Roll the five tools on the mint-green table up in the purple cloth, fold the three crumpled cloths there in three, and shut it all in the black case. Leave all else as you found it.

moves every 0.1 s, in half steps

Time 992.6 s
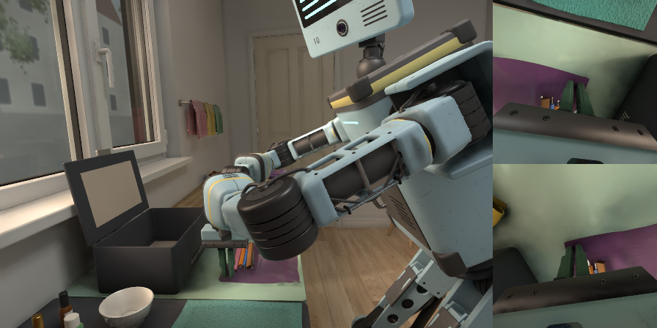C507 R488594476499600500599501488006e533532540 L482595426500600500401500512008e511533354

R476500501500500502500 L476500501500500504497
R474500501500500504500 L476500503
R476500503 L476500503500500504500
R478500503502500502500 L478500503500500502508
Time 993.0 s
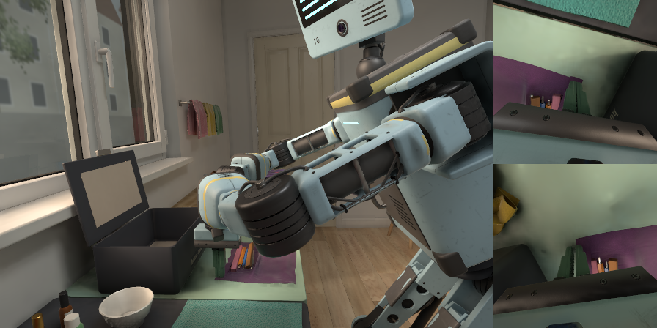C507 R483594477497600500599502488006e532532538 L477595427497600500401497512000e510533356

R482500503502500502500 L480500503500500502500
R488500500500500502500 L486500503
R490500502 L492500500
L496500500
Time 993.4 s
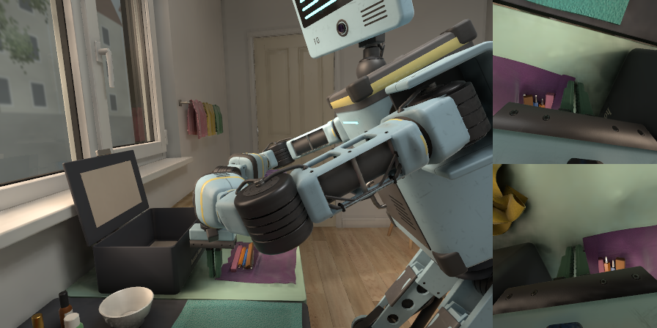C507 R480594477497600500599503488006e531531537 L475595427497600500401497512006e509532357

hold
hold
hold
R502494500500500502500 L502492500500500502500e498490496
R504486500500500504504 L502482500
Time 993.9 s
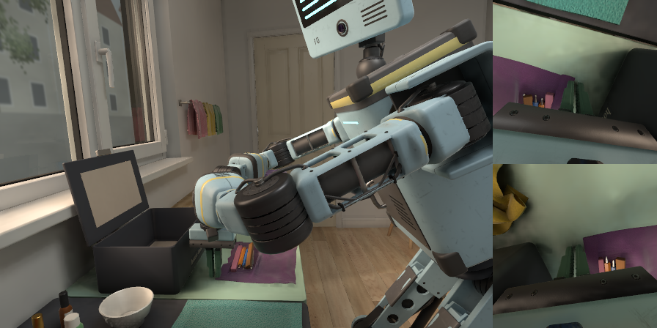C507 R480593477496600500599504488006e531531537 L475594427496600500401496512006e509532357

R506476500500500508500 L504474500500500504500
R506472500502502508504 L508472500502500504500
R506474498500508508500 L512474498502500506500
R508482498500516506507 L518482499500500508500
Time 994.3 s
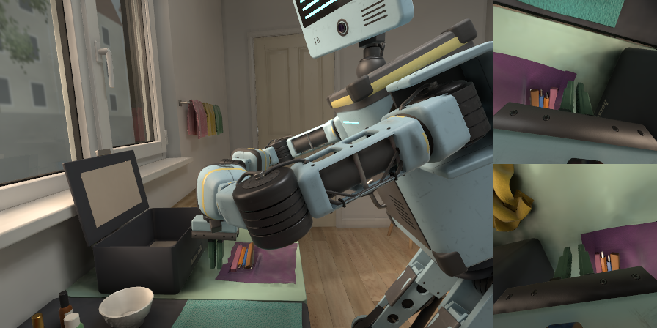C507 R482588477490600501598510486014e531529539 L476588427493600501401493512006e509529354

R510488496498524502500e500494504 L528488501500500508500
R510490492496530500508 L536490503500500508500
R510490490496532500500 L546492504500500508500
R510492488496532500507 L552494506500500508500
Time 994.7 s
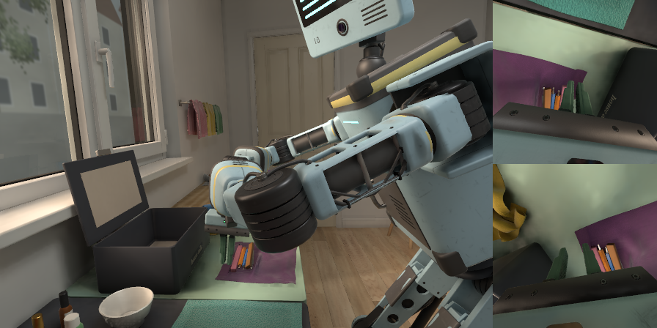C507 R484585475489599501593510466029e532529540 L484586428486599502402486512006e510529352

R507492486496534500500 L556494508500500508500
R507496484498534500507 L558494510500500506500
R505496484498534500500 L556496512502500506500
R503496484496532500507 L554498512500500508500
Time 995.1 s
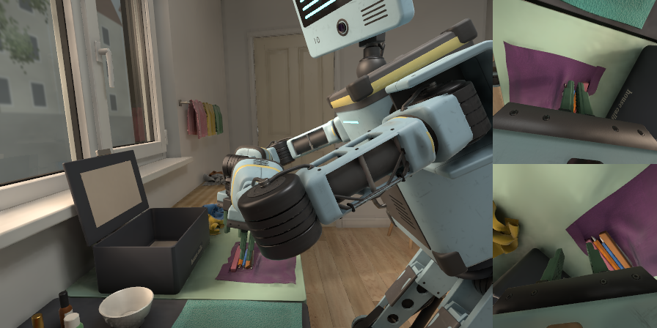C507 R485584473489599502584510446043e531531537 L494585429481598502402481511006e511532351

R501498484496532500500 L548498512500500508500e498506510
R501500484496534500506 L540498513500500508500e496504512
R499500482496534500500 L532500513500500506500
R497500480498532500507 L529500517500500504500
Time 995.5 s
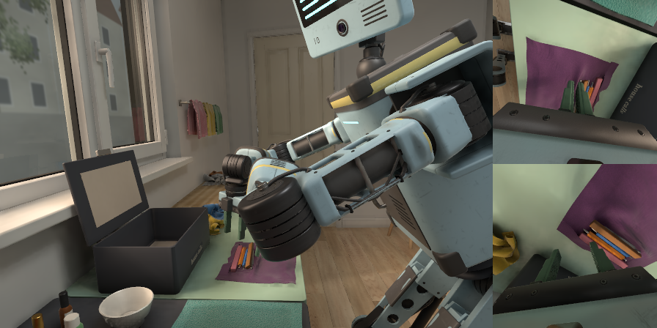C507 R486584469490599501567508426056e530533534 L504584432475597503404475511006e511533354

R497502478498532500500 L527502519500500504500
R497502476496534500506e491504478 L527504519500500504500
R497504474496534498500 L527506519500500504500
R497504472498532498506 L525506521500500504500
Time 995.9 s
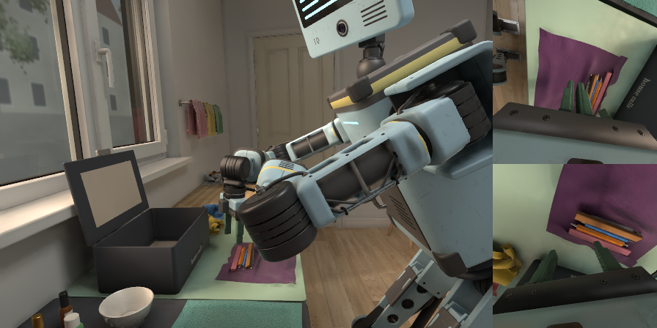C507 R485584464490600502547506412069e529535529 L510585436472596503405472511006e511536359

R497506472498532500500 L523506523500500504500
R497506472496534500506 L521508523500500504500
R497508474496534498500 L519508521502500504500
R495508474496532498507 L517510519502500504500
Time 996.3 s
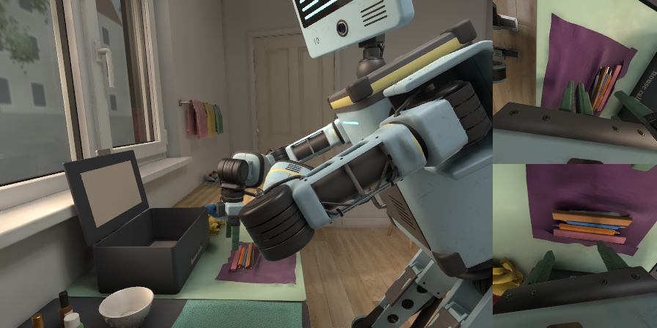C507 R484585458492600501524503403081e528537523 L515586441469595504405469511006e511539365

R495510478498532500500 L515512517500500504500
R497510480498532500500 L515512515500500504500
R497514484498528500500 L513512514500500504500
R496516488498522498500 L510516512
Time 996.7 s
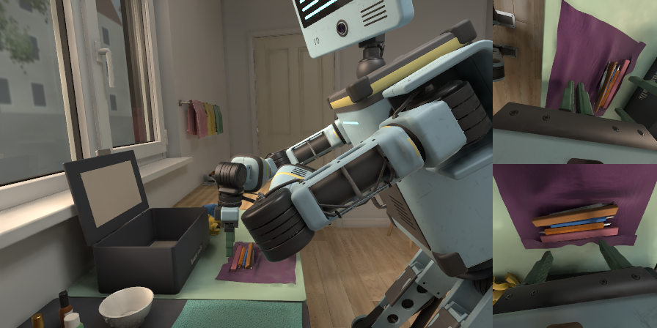C507 R483588453493600501498501400088e528540518 L519589445466594504407466511006e512541369

R496520490498516498500 L508520508
R496522492498510498503 L506522506
R498520494 L504518504
R498512496500502500500 L502512502
